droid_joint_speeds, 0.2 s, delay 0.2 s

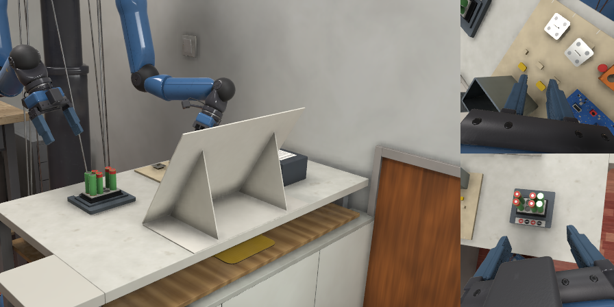R joints -16 3 114 14 -87 -24, 511 -31 174, 39 37 -84, 68 -73 0, 94. L joints 38 5 92 32 -105 21, 427 346 66, 20 -49 -85, -75 48 -45, 33. Torso joints 767. Base. Camera 1901 -63 562, -90 32 -31, 33 94 4

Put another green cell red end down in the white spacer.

[0.00, 0.00, 0.00, 0.00, 0.00, 0.00, 0.00, 0.19, 0.11, 0.03, -0.76, 0.16, -1.04, 0.65, 0.000, 0.000, 0.000, 0.00]
